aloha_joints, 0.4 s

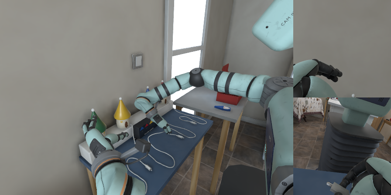R joints 98 38 -105 64 -86 124 35, 465 -182 75, -26 -40 -88, -84 54 0, 2, tips 15 28 90, 15 47 91, 6 37 54. L joints 19 45 3 139 49 -47 97, 478 170 301, 44 -87 -22, -85 -33 -40, 81, tips 13 10 103, 18 -89 104, 3 -89 105. Torso joints 209. Base. Camera 191 399 533, 53 -76 -39, -83 -56 -3
[0.338, 0.781, 0.044, 2.431, 0.848, -0.821, 1.684, 1.00, 0.013, 0.010, 0.103, 0.018, -0.089, 0.104, 0.003, -0.089, 0.105, 1.703, 0.668, -1.831, 1.110, -1.505, 2.170, 0.610, 0.02, 0.015, 0.028, 0.090, 0.015, 0.047, 0.091, 0.006, 0.037, 0.054, 0.209, 0.000, 0.000, 0.000]

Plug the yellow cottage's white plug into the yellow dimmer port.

[0.338, 0.781, 0.043, 2.430, 0.849, -0.821, 1.684, 1.00, 0.013, 0.010, 0.103, 0.018, -0.089, 0.104, 0.003, -0.089, 0.105, 1.878, 0.600, -2.006, 1.355, -1.737, 2.182, 0.184, 0.00, 0.015, 0.033, 0.088, 0.016, 0.041, 0.089, 0.006, 0.037, 0.053, 0.209, 0.000, 0.000, 0.000]
